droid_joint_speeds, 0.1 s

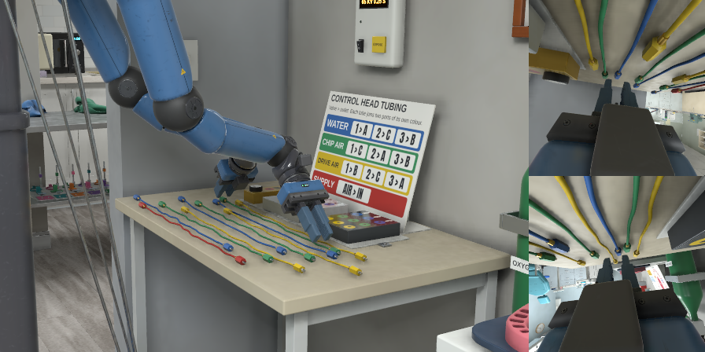R joints -17 13 61 -45 -92 -67, 474 -262 43, 0 -74 -67, 100 0 0, 20. L joints -25 18 54 -43 -95 -60, 479 199 46, 0 74 -67, -100 0 0, 20. Torso joints 777. Base. Camera -380 -1514 466, 49 85 -20, 87 -50 1

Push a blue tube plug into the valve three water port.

[0.06, 0.01, -0.14, -0.02, 0.13, 0.05, 0.79, 0.08, -0.01, -0.08, -0.02, 0.12, 0.00, 0.79, 0.000, 0.000, 0.000, 0.00]
